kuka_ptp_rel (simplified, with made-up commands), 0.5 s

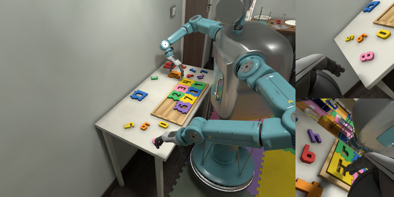R joints 97 73 -110 102 120 -81 -118, 345 -355 65, 0 2 -100, -74 68 2, 96, tips 15 -13 123, 21 103 125, 4 107 125. L joints 51 98 -64 124 80 -30 1, 409 381 105, 0 1 -100, -88 48 0, 96, tips 15 12 123, 21 -106 124, 4 -106 125. Torso joints 234. Base. Camera 430 874 766, 10 -79 -61, -100 -7 -7

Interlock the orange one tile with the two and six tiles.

R: PTP_REL {A1 -3.11, A2 -1.95, A3 -1.34, A4 -11.94, A5 -5.44, A6 -6.95, A7 -22.03}
L: PTP_REL {A1 -0.03, A2 0.02, A3 -0.05, A4 0.04, A5 -0.12, A6 0.07, A7 0.09}
